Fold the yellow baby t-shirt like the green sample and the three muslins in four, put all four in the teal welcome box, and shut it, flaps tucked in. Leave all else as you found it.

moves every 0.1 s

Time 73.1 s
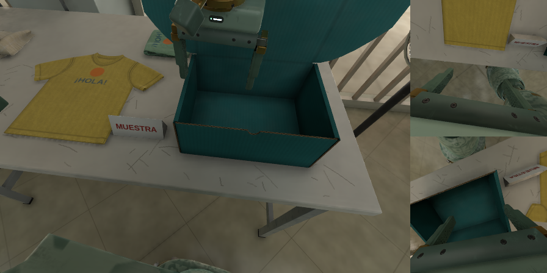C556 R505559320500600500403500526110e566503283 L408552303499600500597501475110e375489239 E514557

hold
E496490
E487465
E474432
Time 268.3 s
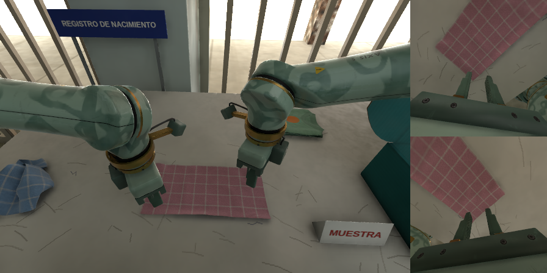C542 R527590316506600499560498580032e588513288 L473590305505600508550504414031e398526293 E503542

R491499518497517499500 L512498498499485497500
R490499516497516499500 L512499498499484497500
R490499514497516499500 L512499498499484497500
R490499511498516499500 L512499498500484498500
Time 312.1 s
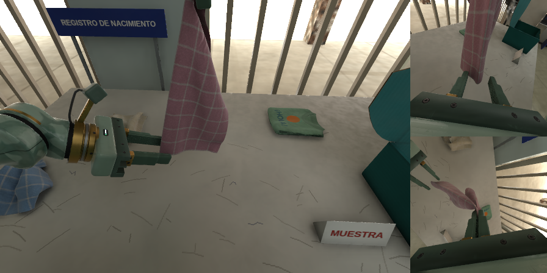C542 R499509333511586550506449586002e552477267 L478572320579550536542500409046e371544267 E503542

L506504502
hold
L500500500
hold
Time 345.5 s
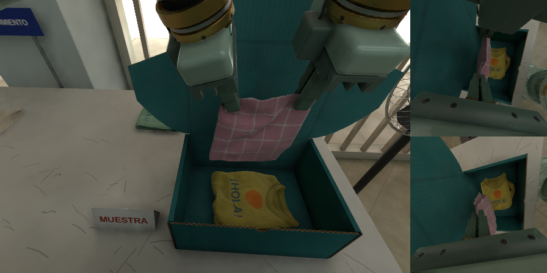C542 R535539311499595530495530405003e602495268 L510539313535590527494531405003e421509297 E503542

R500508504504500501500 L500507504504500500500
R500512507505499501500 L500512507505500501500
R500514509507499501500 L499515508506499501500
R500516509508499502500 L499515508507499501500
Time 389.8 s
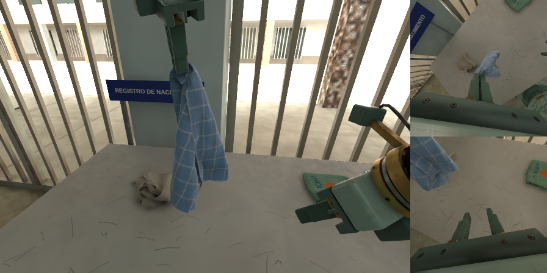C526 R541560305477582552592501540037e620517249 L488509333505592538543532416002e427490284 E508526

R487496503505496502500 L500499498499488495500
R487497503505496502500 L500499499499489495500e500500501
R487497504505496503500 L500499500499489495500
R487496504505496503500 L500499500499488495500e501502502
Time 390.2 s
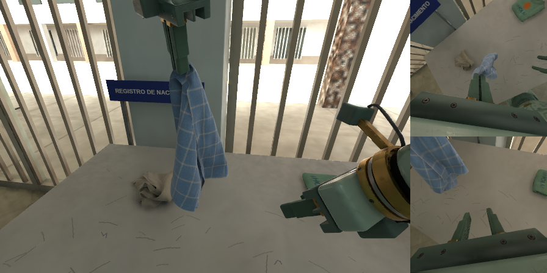C526 R535559307471577557589501545037e619518252 L488509333506593537560527424002e427490284 E508526

R487496504505496503500 L500499499499488496500
R487497504505495503500 L500500499499489496500e502500501
R487497504505495503500 L500500499499489496500
R487497504504496504500 L499500499499489496500
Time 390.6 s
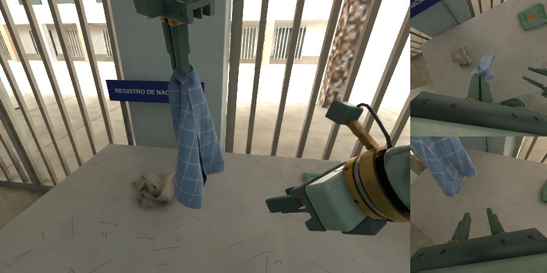C526 R529558309464572560586501551037e618519254 L488509333505593536574521436002e428490284 E508526

R487496505504496504500 L500499499499488495500e501500500
R486497505505496503500 L500499499499488495500
R486498505505496503500e496500506 L500499500498489496500e501501501
R486497505505496503500 L500499500499489496500
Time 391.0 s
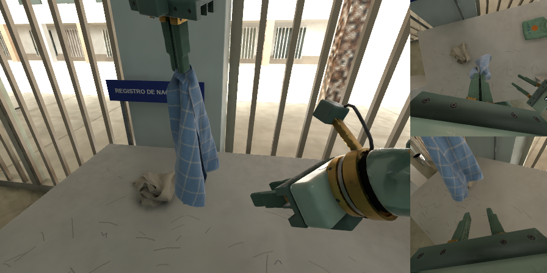C526 R523557311457565562583501556037e617520257 L488509334505594535585515449002e428490284 E508526

R487497505505496503500 L500500499499488495500e501501502
R487498506505496503497 L500500499499488495500
R486498506505496503500 L499499500499488496500e501501501
R486497505504496503500 L500499499499489496500
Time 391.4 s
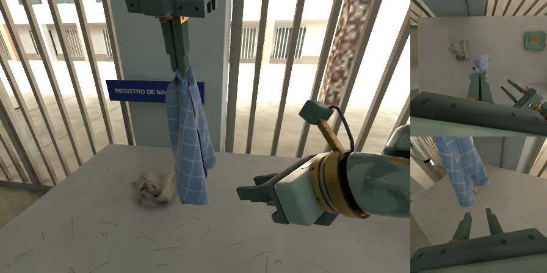C526 R517556314450559564579500561034e614522260 L488509334505594534594508466002e429490284 E508526

R489498504503496503500 L500500499499491497500
R493499503503497502500 L500499499499494498500
R497500501 L500499499
L499499499500499499500
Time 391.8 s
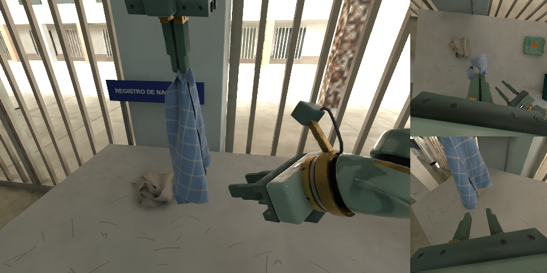C526 R515556315447556564577500564034e613524262 L488509333505594534596505473002e429489284 E508526

hold
hold
hold
hold
hold
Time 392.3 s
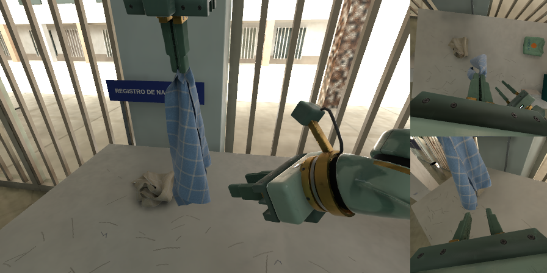C526 R515556315447556564577500564034e614524262 L488509334505594534596505473002e429489284 E508526

hold
hold
hold
hold
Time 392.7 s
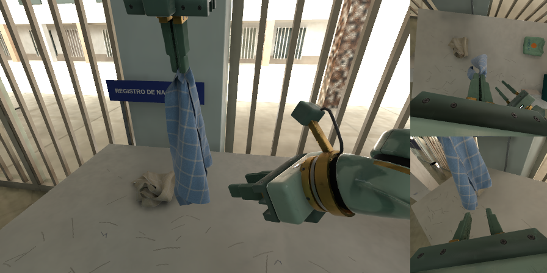C526 R515556315447556564577500564034e614524262 L488509334505594534596505473002e429489284 E508526

hold
hold
hold
hold
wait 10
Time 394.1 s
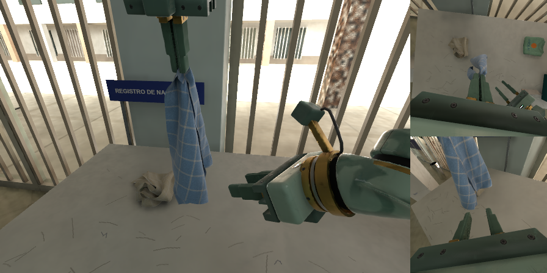C526 R515556315447556564577500564034e614524262 L488509333505594534596505473002e429489284 E508526

hold
hold
hold
hold
R498500504500502500500
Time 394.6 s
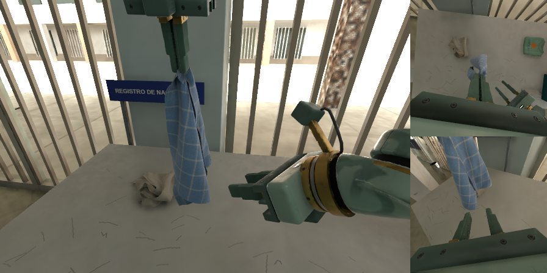C526 R515556315447556564577500564034e614524262 L488509333505594534596505473002e429489284 E508526

R497500508501504500500
R496502512501506501500
R496502515501507501500
R495502515501508500500
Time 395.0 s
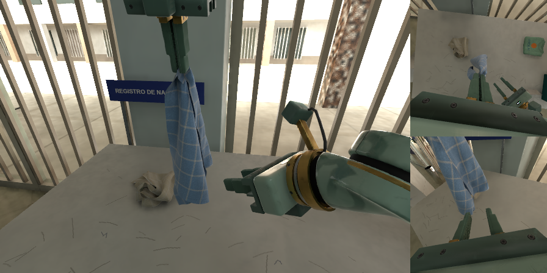C526 R513556321452555568582500558034e610524267 L488509333505594534596505473002e429489284 E508526

R494503514501508500497
R494503513501508501500
R495502511501508501500
R495502510501508500500e486493509
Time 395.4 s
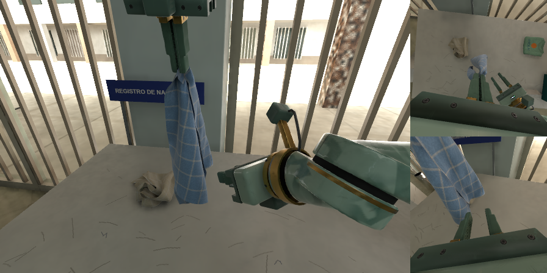C526 R511558327460554574588500547031e603523272 L488509333505594534596505473002e429489284 E508526

R494502508501507500500
R494502507501505500500
R494503506501503500500
R494504505
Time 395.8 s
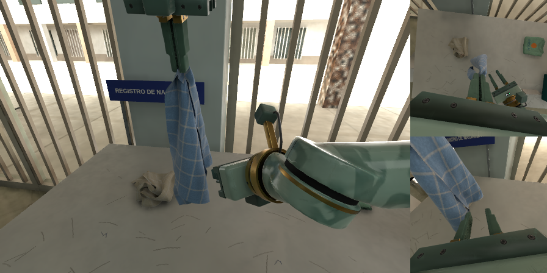C526 R509559330466553578592500540031e597522275 L488509333505594534596505473002e429489284 E508526

R494503504
R494502503
R494502502
R494501501
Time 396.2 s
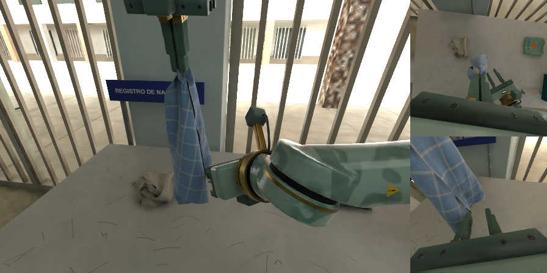C526 R506560332466553578592500540031e595522277 L488509333505594534596505473002e429489284 E508526

R494500500
R494500499
R494500499
R494500499
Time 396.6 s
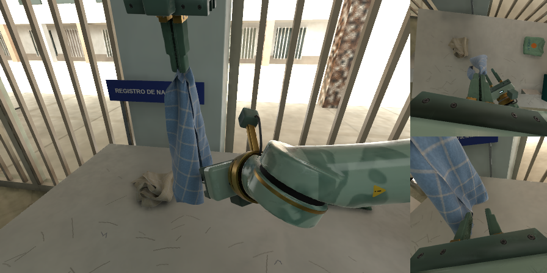C526 R503561332466553578592500540031e592522279 L488509333505594534596505473002e429489284 E508526

R494500498
R495500497
R497500497
R498499498
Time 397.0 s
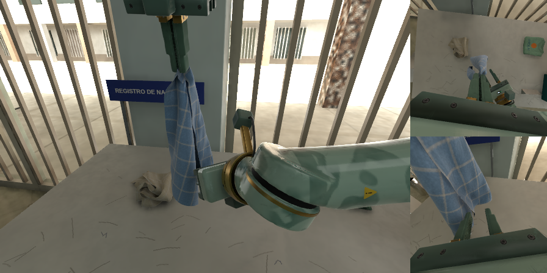C526 R501561332466553578592500540031e590522280 L488509333505594534596505473002e429489284 E508526

hold
hold
hold
hold
hold
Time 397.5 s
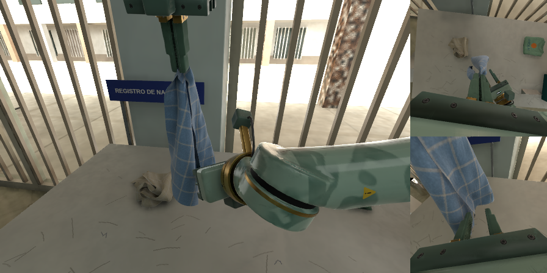C526 R501561332466553578592500540031e590522280 L488509333505594534596505473002e429489284 E508526

R499501500
R498502501
R497503502
R496503502
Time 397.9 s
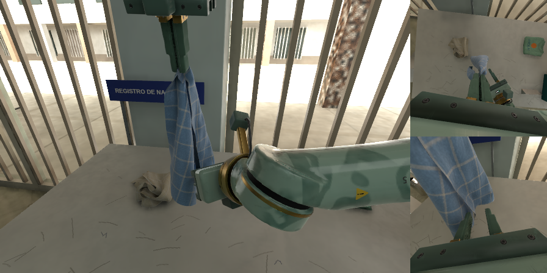C526 R500562332466553578592500540031e589523280 L488509333505594534596505473002e429489284 E508526

R496503503
R497503503
R497503504
R497503504
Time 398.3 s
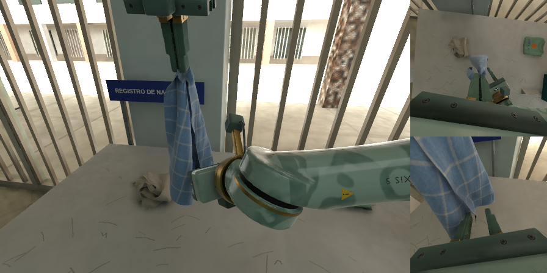C526 R499564334466553578592500540031e588524281 L488509333505594534596505473002e429489284 E508526

R498503505
R498502505
R498501504
R499501502
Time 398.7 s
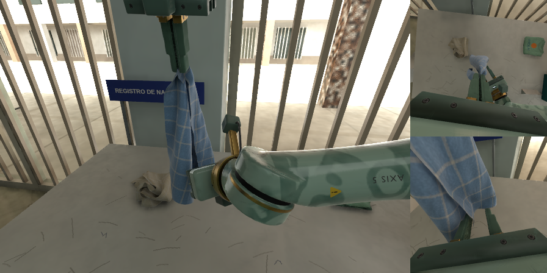C526 R498565336466553578592500540031e587525282 L488509333505594534596505473002e429489284 E508526

R500500501
hold
hold
hold
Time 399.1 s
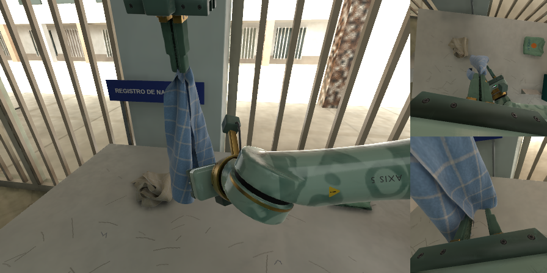C526 R498565337466553578592500540031e586526282 L488509333505594534596505473002e429489284 E508526

hold
hold
hold
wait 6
R499500499500500500491
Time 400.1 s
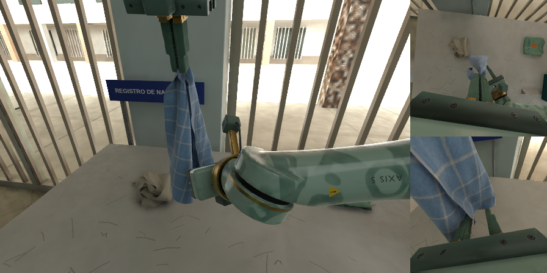C526 R498565337466553578592500540030e587526282 L488509333505594534596505473002e429489284 E508526

R499500498500500500482
R498500498
R498500498500500500487
R498501498
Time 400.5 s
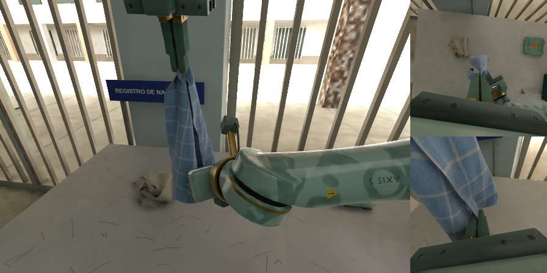C526 R497565336466553578592500540002e586526283 L488509333505594534596505473002e429489284 E508526

R498501498
R499500498
hold
hold
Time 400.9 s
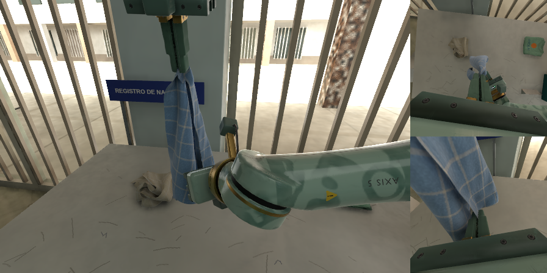C526 R497566336466553578592500540002e586526283 L488509333505594534596505473002e429489284 E508526

hold
hold
hold
hold
hold
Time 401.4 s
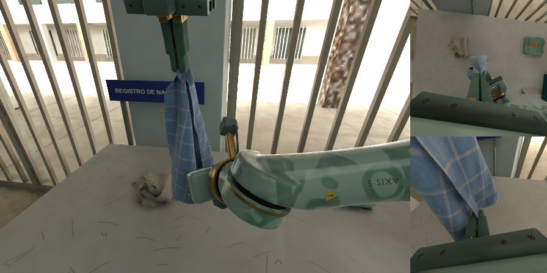C526 R497566336466553578592500540002e586526283 L488509333505594534596505473002e429489284 E508526

hold
hold
hold
hold
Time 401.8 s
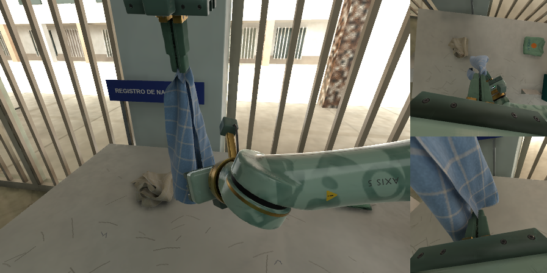C526 R497566336466553578592500540002e586526283 L488509333505594534596505473002e429489284 E508526

hold
hold
R505498497499499499500e506494496 L500500499501503501500
R510496494498497498500 L499501499501506502500
R516494491497495497500 L499502499500510504500
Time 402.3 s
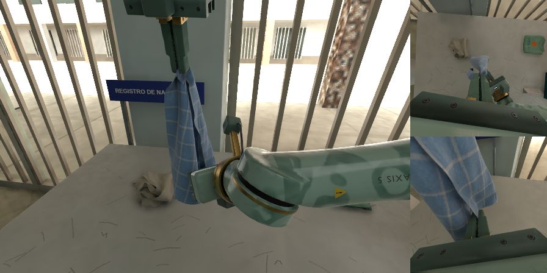C526 R499565335466555576591499542002e588524281 L488510333505594534595506469002e428490284 E508526

R519494489496494496500 L498503500500512505500
R520493491496494496500 L498503500501512505500
R519493492496493496500 L498503499501512504500
R519493494496493494500 L499504499501513505500
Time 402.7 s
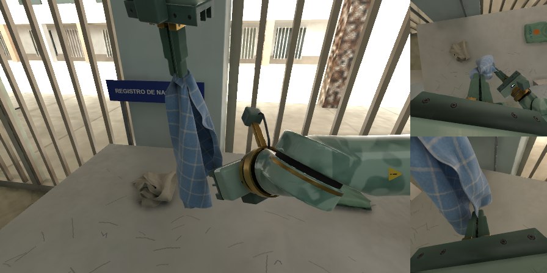C526 R507562331462561570586497550002e598522275 L487511334505594534587513452002e427492286 E508526

R518493496496493493500 L499505499501513505500
R517493497497493493500 L499505499501513505500
R517493497498493492500 L499505499502513505500
R517494498497494492500 L499506499502513505500
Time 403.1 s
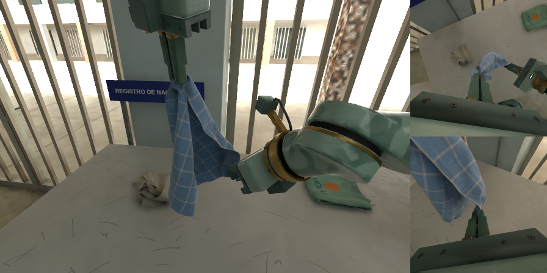C526 R515560329462568563580490560002e603519270 L487514334505593535574521436002e425495288 E508526

R516493498497494492500 L499507500501513505500
R515494497497493492500 L499507500501512504500
R515493497497493492500e503489491 L499506499502512504500
R515492497497493492500 L499506499502513505500
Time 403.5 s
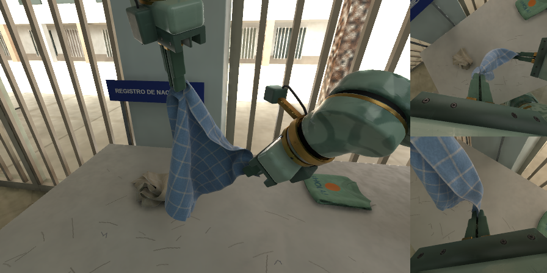C526 R522557328464575556572484568002e606515266 L487517334505593537559527424002e423498290 E508526

R515491498498493492500 L499507499501513505500
R515492498498493491500 L500507500501512505500
R514491498498493489500 L500507500502511505500
R513490497499493488500 L500507499502511505500
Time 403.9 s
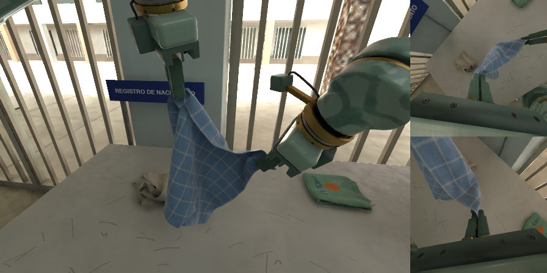C526 R528553327469581549561477576002e607512263 L486520334505592538541533415002e422502293 E508526

R513489497499493488500 L500507498502512504500
R514488498499493488500 L500507499501511504500
R514488498499493488500 L500507500501511505500
R513487497499493488500 L500507499502511505500
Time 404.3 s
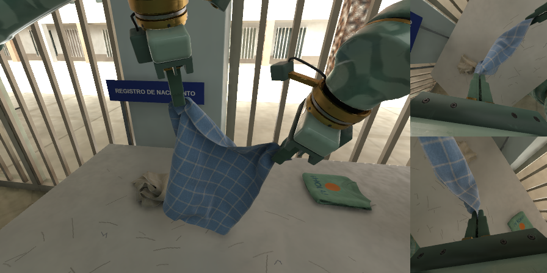C526 R535548327479587545548469582002e605506261 L487524334505592539524537410002e421505295 E508526

R512486497499493488500 L500507499502511504500
R511486498499494488500 L499508499501511504500
R510485499499494488500 L499508500501510505500
R509484498499494487500 L500507499502510504500e500511506
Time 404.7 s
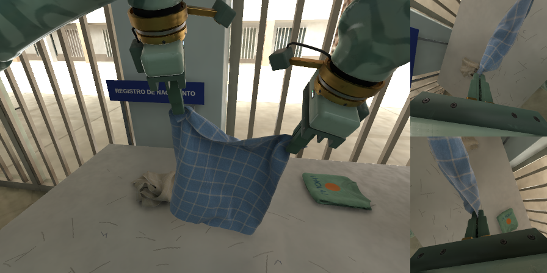C526 R539542326490590542533463587002e601500259 L486527334506591540506540409002e420509297 E508526

R509483498499495487500 L501507498502509504500
R508481498500495487500 L500508499501509504500
R507481498500496487500 L500507500501508504500
R505485499500497490500 L499505499501506503500
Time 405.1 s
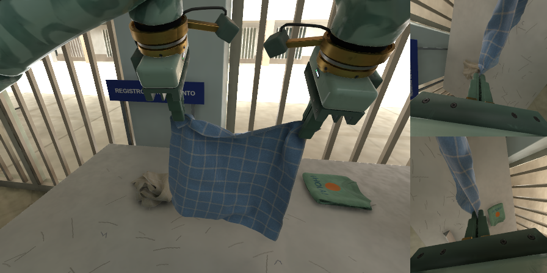C526 R543534325504591541518459589002e595493256 L487530334506591542492542410002e420513299 E508526

R503489499500497493500 L500503499501505502500
hold
R501498499
L500500499
